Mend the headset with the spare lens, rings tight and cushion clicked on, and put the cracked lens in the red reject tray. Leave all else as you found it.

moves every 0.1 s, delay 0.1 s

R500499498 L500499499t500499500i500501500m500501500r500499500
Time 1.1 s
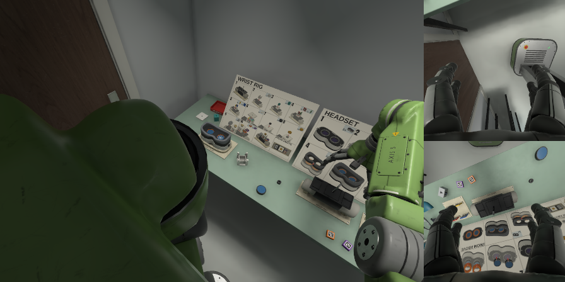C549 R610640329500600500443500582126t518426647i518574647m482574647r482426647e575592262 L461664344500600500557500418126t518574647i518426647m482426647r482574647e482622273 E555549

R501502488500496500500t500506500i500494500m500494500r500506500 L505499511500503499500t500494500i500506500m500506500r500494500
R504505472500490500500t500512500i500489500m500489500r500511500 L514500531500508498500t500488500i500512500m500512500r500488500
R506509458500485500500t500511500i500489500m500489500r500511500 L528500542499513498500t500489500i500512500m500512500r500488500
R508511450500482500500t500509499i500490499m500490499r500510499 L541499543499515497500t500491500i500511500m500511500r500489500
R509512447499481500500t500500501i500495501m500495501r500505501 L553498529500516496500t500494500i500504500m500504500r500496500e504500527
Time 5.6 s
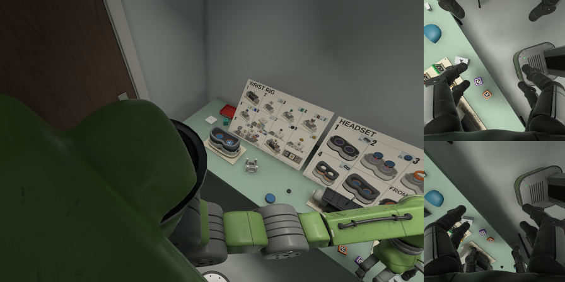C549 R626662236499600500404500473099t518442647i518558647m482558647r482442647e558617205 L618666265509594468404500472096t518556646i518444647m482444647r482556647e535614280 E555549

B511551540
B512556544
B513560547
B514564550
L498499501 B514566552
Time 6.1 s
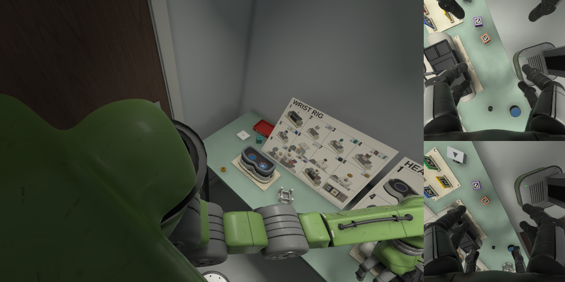C549 R626662235499600500404500473099t518442647i518558647m482558647r482442647e557617204 L618666264509594467404500472096t518556646i518444647m482444647r482556647e535614279 E555549

B514568554
B514568554
B514568553
B514566552
B513563550
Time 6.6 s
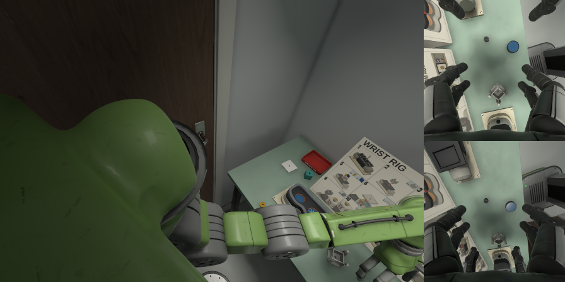C549 R626662234499600500404499473099t518442647i518558647m482558647r482442647e558617202 L618666263509594467404500472096t518556646i518444647m482444647r482556647e535614278 E555549

B513560547
B512555543
B511549539
B509542533
B508536528
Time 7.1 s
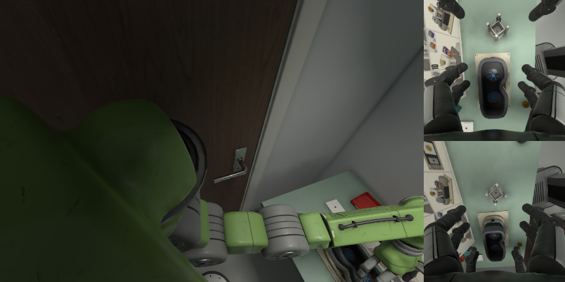C549 R626662234500600500404500473099t518442647i518558647m482558647r482442647e559617198 L618666263509594467404500472096t518556646i518444647m482444647r482556647e537614274 E555549

B507528522
B505519516
B503511509
hold
hold
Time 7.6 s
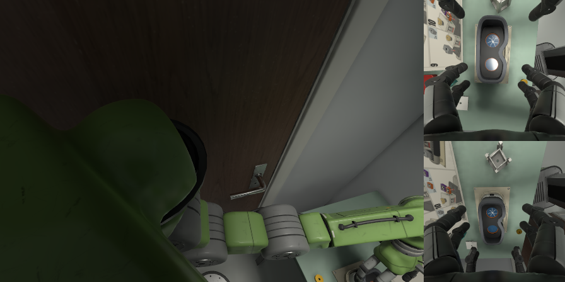C549 R627662234500600500404500473099t518442647i518558647m482558647r482442647e559617202 L618666263509594467404500472096t518556646i518444647m482444647r482556647e536614277 E555549

hold
hold
hold
hold
E496500
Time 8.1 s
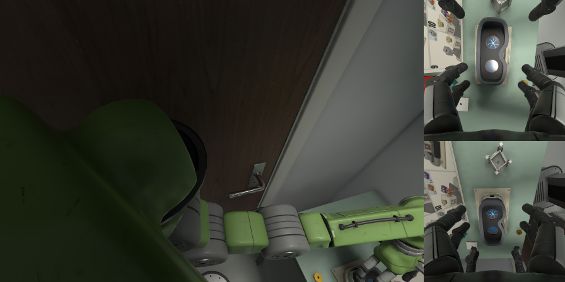C549 R626662235500600500404500473099t518442647i518558647m482558647r482442647e558617203 L618666264509594467404500472096t518556646i518444647m482444647r482556647e536614279 E555549

E478502
E450504
E417507
E387509
E364510
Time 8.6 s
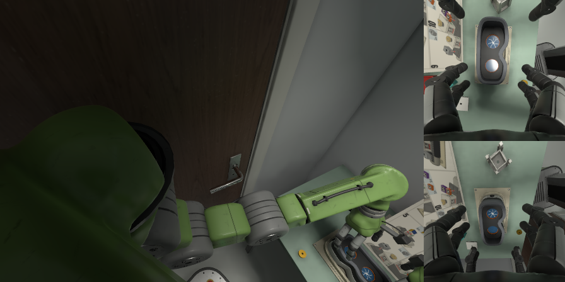C550 R621662264500600500413500451099t518442647i518558647m482558647r482442647e562616218 L607665290516594470413500451096t518556646i518444647m482444647r482556647e523613286 E542550

E351511
E350512
E360511
E381509
E410507
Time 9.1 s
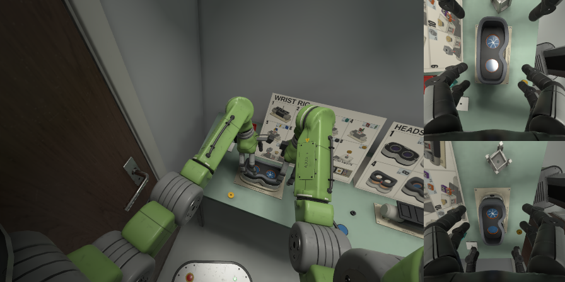C554 R554660343500600500478500402099t518442647i518558647m482558647r482442647e549615268 L524664349533594492478500402096t518556646i518444647m482444647r482556647e472612284 E494554

E445504
hold
hold
hold
hold
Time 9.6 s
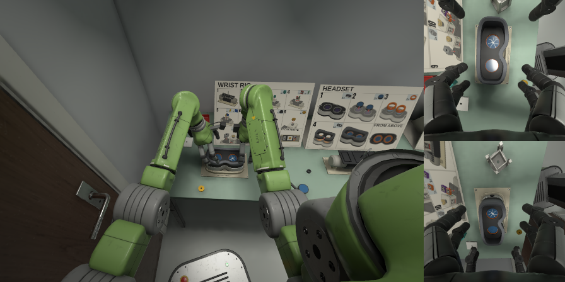C555 R531660351500600500497500400099t518442647i518558647m482558647r482442647e540614276 L501664352534594499497500400096t518556646i518444647m482444647r482556647e462612278 E483554

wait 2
R494512500 L500507499
R489525502500501500500 L501515500
R488532503 L502519501500501500500
R490533502501501500500 L502519501
R493535500 L502518500
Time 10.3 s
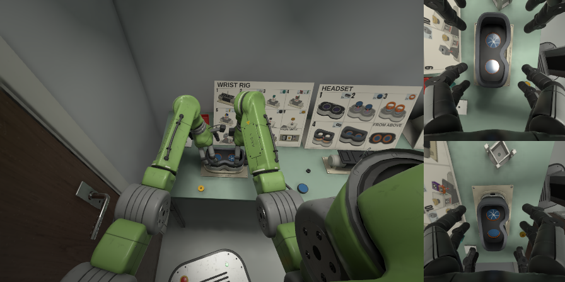C555 R527671352500600499496499400099t518442647i518558647m482558647r482442647e539621277 L502670353534594498496499400096t518556646i518444647m482444647r482556647e462614279 E483554

R496535499 L502517500
R499533499 L501518500501501500500
R499529498 L501517500
R499517499 L501509500
L500503499
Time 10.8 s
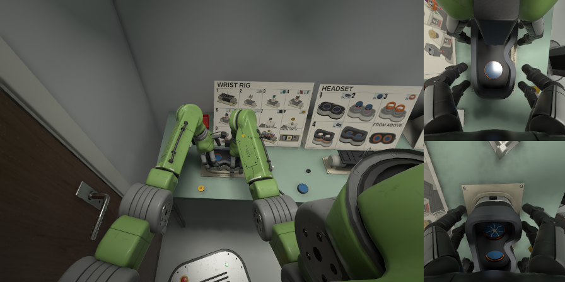C555 R526688353500600499495499400099t518442647i518558647m482558647r482442647e539627277 L503679354534594498495500400096t518556646i518444647m482444647r482556647e463616280 E483554

hold
hold
hold
hold
R500499498 L499499498
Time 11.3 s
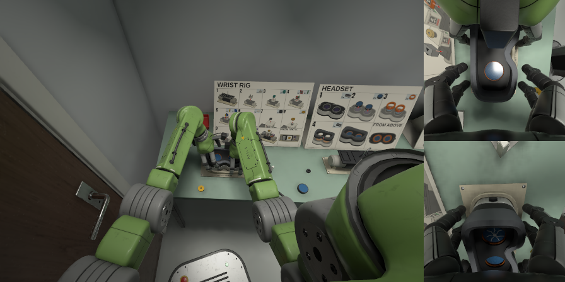C555 R526689353500600500495500400099t518442647i518558647m482558647r482442647e539628277 L503680354534594498495500400096t518556646i518444647m482444647r482556647e463616280 E483554

L499498498
hold
L500499498
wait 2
R499499499t500508500i500495500m500495500r500505500 Lt500491500i500505500m500505500r500495500
Rt500514500i500490500m500490500r500510500 Lt500486500i500511500m500511500r500489500
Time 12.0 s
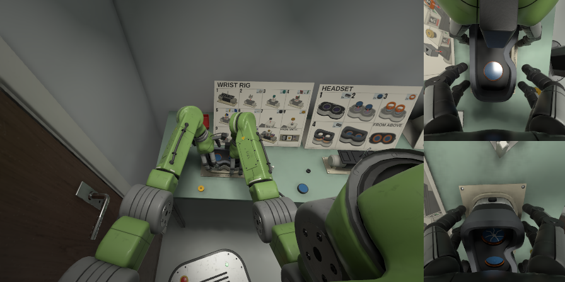C555 R526689352500600500495500400099t518442647i518558647m482558647r482442647e539628276 L503680353534594498496500400096t518556646i518444647m482444647r482556647e463616279 E483554

Rt500513500i500489500m500489500r500511500 Lt500487500i500511500m500511500r500489500
Rt500507500i500489500m500489500r500511500 Li500511500m500511500r500488500
Ri500489500m500489500r500499500 Lt500508500i500499500m500512500r500488500
Rt500502500i500489500m500501500 Lm500499500r500488500
Rt500504500i500495500m500501500 Lt500498500i500510500m500508499r500492499
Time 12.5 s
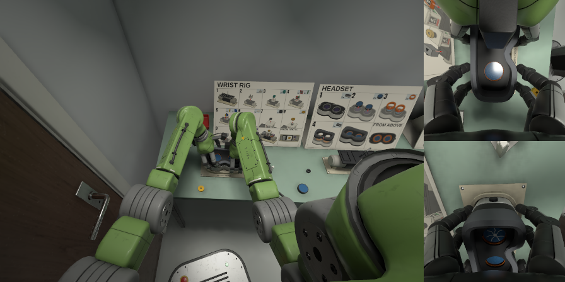C555 R526689352500600500495500400071t518456647i518542647m482546647r482450647e539628276 L503680353534594498496500400082t518549647i518451647m482456647r482542647e463616279 E483554

Rt500501500i500492499m500491499r500511500 Lt500479499i500532496m500529495r500472494
Rt500516498i500473494m500470495r500532496 Lt500465494i500550487m500548485r500455484
Rt500529494i500455485m500452487r500549488 Lt500466492i500553483m500551481r500449480
Rt500533492i500451481m500449483r500553484 Lm500550482
Lt500468493i500552484
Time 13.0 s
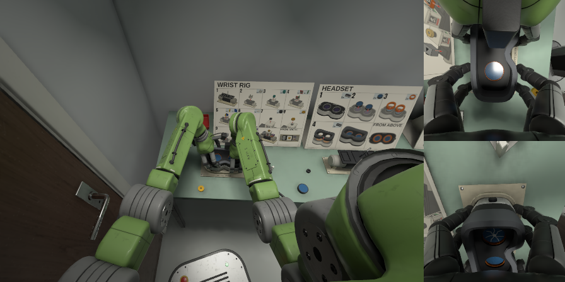C555 R526689352500600500495500400065t519458646i518539646m482544646r482452647e539628276 L503680353534594498496500400075t519544647i518453647m482458646r482541646e463616279 E483554

Lr500450481
hold
Rr500552485
R499500499500500499500
R499503499500500498500 L499497499
R499504500 L499496499
R499504499500500499500 L500494499
L500493499
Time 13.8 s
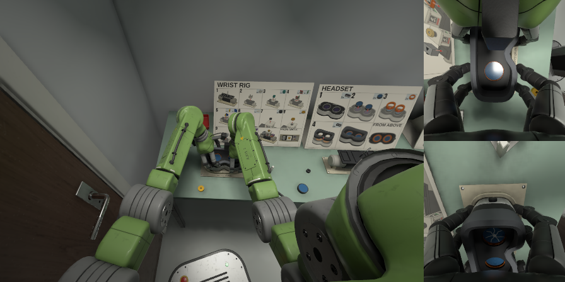C555 R525689353501600500496500400065t519458646i518539646m482544646r482453646e539628277 L503680354534594499496500400075t519544647i518453647m482458646r482541646e463616279 E483554

L499495500
L499495500
L499496500
L499497499
L499496499500500499500
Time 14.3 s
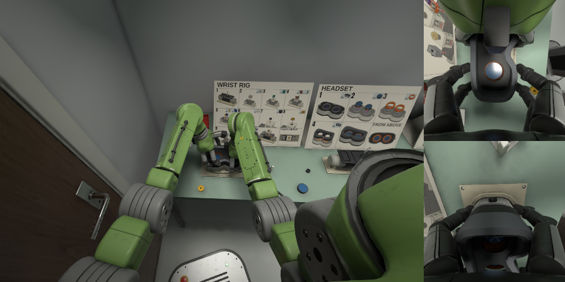C555 R525689353501600500496500400065t519458646i518539646m482544646r482453646e539628277 L503677354534594499496500400075t519544647i518453647m482458646r482541646e463615280 E483554

hold
L499498500
hold
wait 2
R500501499500500500500t500516498i500474495m500473496r500528497
R500499499500500501500t500501500i500499500m500500501r500500501
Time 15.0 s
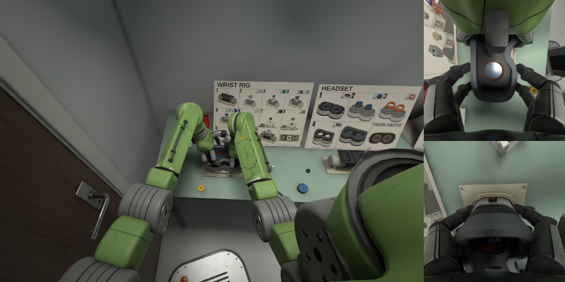C555 R525689353501600500496500400065t519458646i518539646m482544646r482452646e539628277 L503677354534594499496500400075t519544647i518453647m482458646r482541646e462615280 E483554

R500498499t500499500i500501500m500501500r500499500
Rt500498500i500501500m500501500r500499500
R499499498t500498500i500501500m500501500r500499500
Rt500498500i500501500m500501500r500498500
Rt500491500i500512500m500508500r500492500
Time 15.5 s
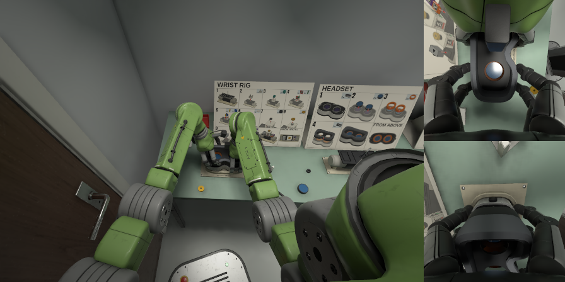C555 R525689353500600500496500400071t519455646i518542647m482547647r482450647e539628276 L503676353534594498496500400075t519544647i518453647m482458646r482541646e463615279 E483554

Rt500488500i500519499m500511500r500486499
Ri500516499m500508500r500489499
Ri500507500m500504500r500495500
Ri500500501r500501500
Ri500498500r500503500
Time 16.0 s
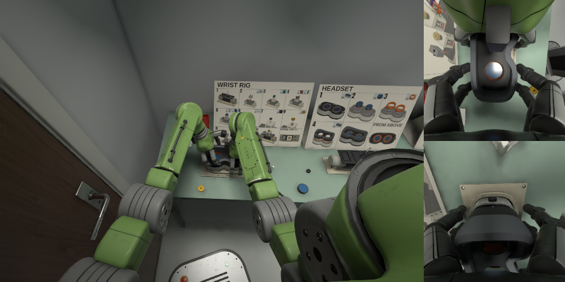C555 R525689353500600500496500400100t519443646i518559646m482557647r482437646e539628276 L503676354534594498496500400075t519544647i518453647m482458646r482541646e463615279 E483554

Ri500498500r500504500
Rr500504500
hold
R500495499
R500482499
R500469498
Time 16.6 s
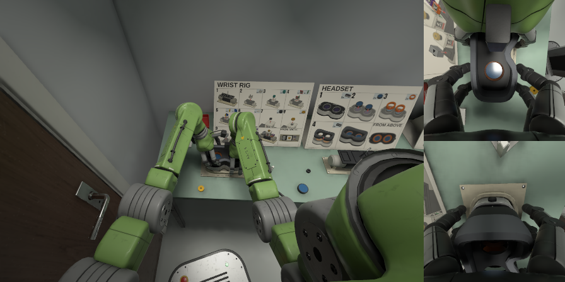C555 R525688353500600500496500400098t519443646i518557647m482557647r482443646e539628276 L503676353534594498496500400075t519544647i518453647m482458646r482541646e463615279 E483554

R501459498
R503454499 L499497498t499468493i501552484m501550482r501450481
R507452499 L499493499i501552484m501550482r501450481
R511456498 L500489500i501552484m501550482r501450481
R513463499 L500487500i501552484m501550482r501450481
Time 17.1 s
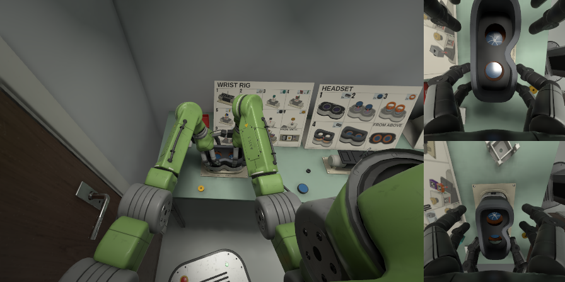C555 R528665352500600501496501400098t519443646i518557647m482557647r482443646e540617277 L503675354534594498496500400075t519544647i518453647m482458646r482541646e463614279 E483554

R511473499 L499488499i501552484m501550482r501450481
R505485498 L499493499i501552484m501550482r501450481
Li501552484m501550482r501450481
R500499499 Li501552484m501550482r501450481
Li501552484m501550482r501450481
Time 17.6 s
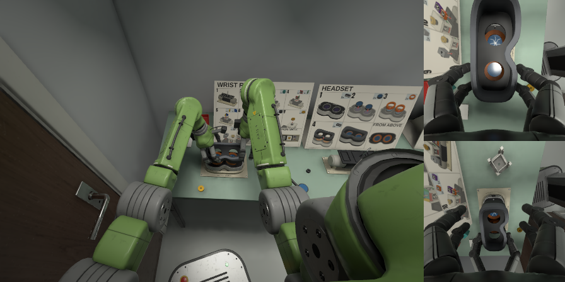C555 R532655352500600500496500400098t519443646i518557647m482557647r482443646e540613278 L503671354534594498496500400075t519544647i518453647m482458646r482541646e462613280 E483554

Rt500503500i500496500m500497500r500505500 L495498497i501552484m501550482r501450481
Rt500509500i500490500m500491500r500510500 L481495492i501552484m501550482r501450481
Rt500511500i500488500m500489500r500513500 L467494485i501552484m501550482r501450481
Rt500509500i500488500m500489500r500513500 L461494475500500501500i501552484m501550482r501450481
R497500498500502500500t500506500i500488500m500488500r500513500 L460495466500500503500i501552484m501550482r501450481
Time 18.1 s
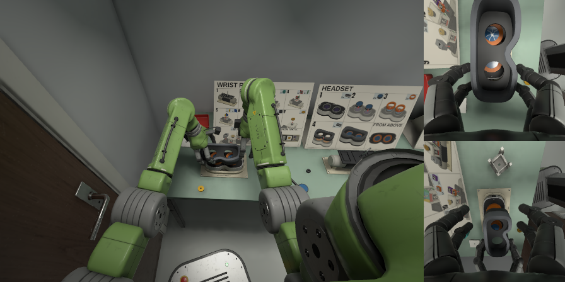C555 R532656352500600500496500400083t519450646i518549647m482550647r482451646e540613278 L495670351534594499496500400075t519544647i518453647m482458646r482541646e459615275 E483554

R493503499500508500500t500504500i500490500m500489500r500505500 L465497459500500505500i501552484m501550482r501450481e487513464
R489506499501514500500t500505500i500495500m500495500r500505500 L470500455499500506500i501552484m501550482r501450481e490512461
R488508500500516500500t500507500i500496500m500495500r500503500 L472501454499500506500i502552484m501550482r501450481e492509460
R488508500500516500500t500505500i500498500 L472500453499500506500i502552484m501550482r501450481e492506459
R489509500500516500500t500505500r500502500e498505502 L472500453499500506500i502552484m501550482r501450481e493505458
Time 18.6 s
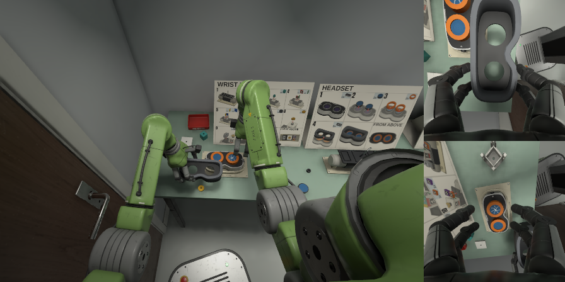C555 R527658353500600500476500403060t519461646i518537647m482537647r482463646e539616280 L475668328526597500496501400075t519544647i518453647m482458646r482541646e451622249 E483554

R489510499501516500500t500504500i500494499m500494499r500506499 L474500456499501505500i502552484m502550482r501450481e494504461
R490513499501516500500t499500500i500499500m500499500r500501500 L478500463499501505500i502552484m502550482r501450481
R492517500500516500500t500501500i500501500m500501500 L484501472498500504500i502552483m502550482r502450481
R496521500500515500500 L491500484i502552483m502550482r502450481
R499521500500512500500t500501500 L496501493i502552484m502550482r502450481
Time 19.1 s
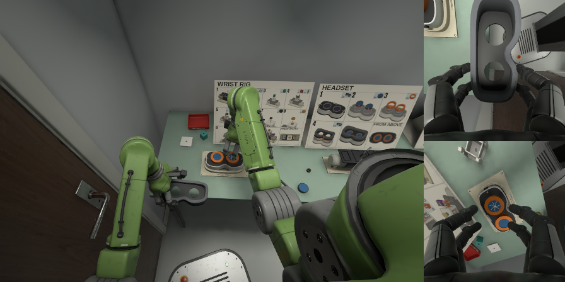C555 R523664353500600500450500413054t518464646i518534646m482534647r482466646e538620280 L464668310518598500496501400075t519544647i518454647m482458646r482541646e450622235 E483554

R500513499501506500500 Li502552484m502550482r502450481
R500505499 Li502552484m502550482r502450481
Li502552484m502550482r502450481
L500499498i502552484m502550482r502450481
Li502552484m502550482r502450481
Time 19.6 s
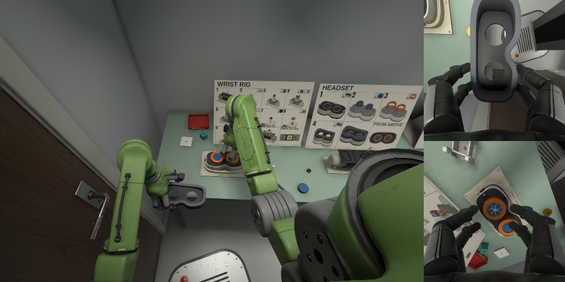C555 R522671353500600500441500419055t518464646i518536646m482535647r482465646e538624279 L463668308518598499496500400075t519544647i518454646m482458646r482541646e449622233 E483554

Li502552484m502550482r502450481
Li502552484m502550482r502450481
Li502552484m502550482r502450481
R500503499 Li502552484m502550482r502450481
R500512499 Li502552484m502550482r502450481
R499521500 Li502552484m502550482r502450481
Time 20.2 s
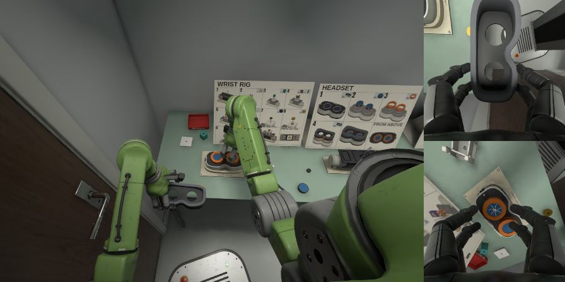C555 R522672353500600500441500419055t518464646i518536646m482535647r482465646e538624279 L463668308518598499496500400075t519544647i518454646m482458646r482541646e449622233 E483554

R499524500500499500500 Li502552484m502550482r502450481
R500521499 Li502552484m502550482r502450481
R500512499 Li502552484m502550482r502450482
Li502552484m502550482r502450482
Li502552484m502550482r502450481
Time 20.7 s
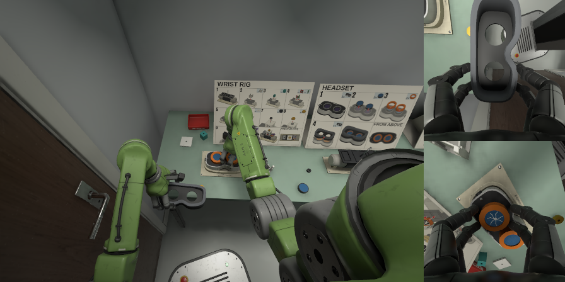C555 R522682353500600500442500419055t518464646i518536646m482535647r482465646e538629279 L463668308518598499496500400075t519544647i518454646m482458646r482541646e449622233 E483554

Li502552484m502550482r502450481
Rt500504500i500496500m500496500r500504500 Li502552484m502550482r502450481
Rt500509500i500491500m500490500r500509500 Li502552484m502550482r502450482
Rt500512500i500488500m500488500r500512500 Li502552484m502550482r502450482
Rt500504499i500494499m500494499r500506499 Li502552484m502550482r502450482
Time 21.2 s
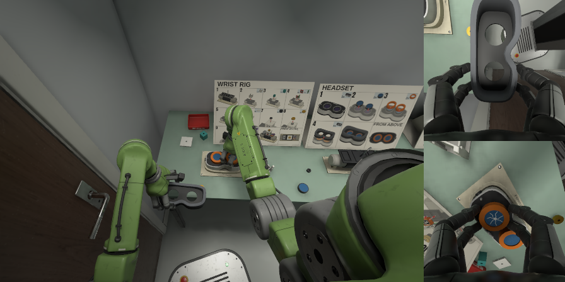C555 R522682353500600500442500419045t518470647i518531647m482530647r482470646e538629279 L463668308518598499496500400075t519544647i518454646m482458646r482541646e449622233 E483554

Rt500511497i500483495m500483495r500517495 Li502552484m502550482r502450481
Rt500520492i500470488m500469487r500530488 Li502552484m502550482r502450482
Rt500525491i500466486m500465485r500535485 Li502552484m502550482r502450482
Li502552484m502550482r502450482
Li502552484m502550482r502450482
Rt499522492 Li502552484m502550482r502450482
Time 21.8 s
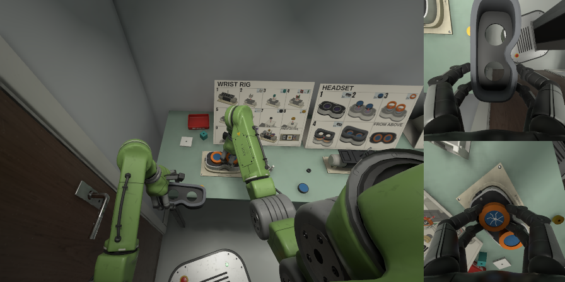C555 R522682353500600500442500419037t519474646i518527646m482527646r482473646e538629278 L463668308518598499496500400075t519544647i518454646m482458646r482541646e449622233 E483554

Li502552484m502550482r502450482
Li502552484m502550482r502450482
Li502552484m502550482r502450482
R500498500 Li502552484m502550482r502450482
Li502552484m502550482r502450482
R500498499 Li502552484m502550482r502450482
Li502552484m502550482r502450482
R500498499 Li502552484m502550482r502450482
Li502552484m502550482r502450482
R500498499500491501500 Li502552484m502550482r502450482
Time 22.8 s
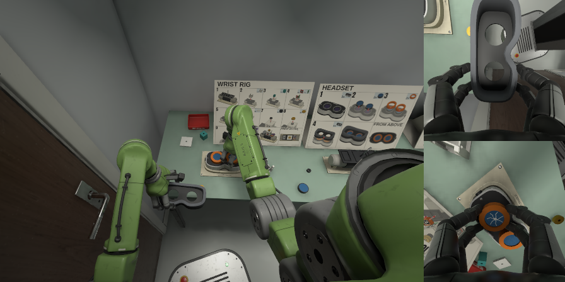C555 R522682353501600500442500419037t519474646i518527646m482527646r482473646e538629279 L463668308518598499496500400075t519544647i518454646m482458646r482541646e449622233 E483554

R500498499500479501500 Li502552484m502550482r502450482
R500498499500467500500 Li502552484m502550482r502450482
R500498499500457500500 Li502552484m502550482r502450482
R500498499500451500500 Li502552484m502550482r502450482
R500498499501451500500 Li502552484m502550482r502450482
